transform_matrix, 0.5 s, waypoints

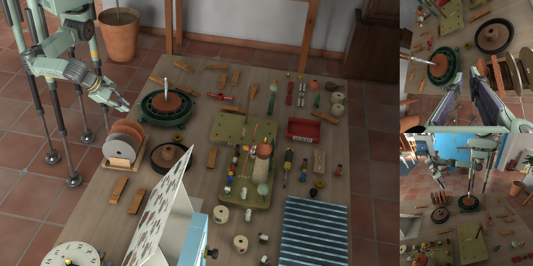R 795 -203 196, 27 56 -78, 40 -80 -44, 14. Base. Camera 1916 -996 1251, -50 55 -66, 73 69 2
matrix: 0.877 0.401 0.265 0.795 0.198 -0.804 0.561 -0.203 0.438 -0.440 -0.784 0.196; gripper: 0.014
base: 0.000 0.000 0.000

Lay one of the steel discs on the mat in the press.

matrix: 0.793 0.552 0.257 0.841 0.519 -0.834 0.188 -0.286 0.318 -0.016 -0.948 0.178
base: 0.000 0.000 -0.001
